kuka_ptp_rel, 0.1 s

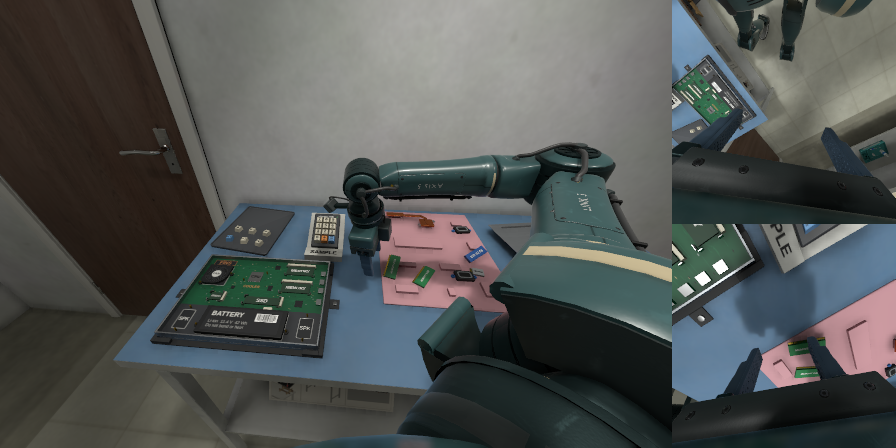R joints 105 78 -109 123 -96 95 14, 351 -378 69, -5 -21 -98, 50 -85 16, 64. L joints 158 36 -112 99 145 -104 59, 315 157 401, 0 0 -100, 0 100 0, 110. Torso joints 327. Base. Head -40 36. Camera 97 -56 451, 62 -52 -58, -64 -77 0

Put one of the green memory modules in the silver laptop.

R: PTP_REL {A1 -0.55, A2 2.49, A3 0.03, A4 -0.65, A5 -1.44, A6 -0.06, A7 -2.18}
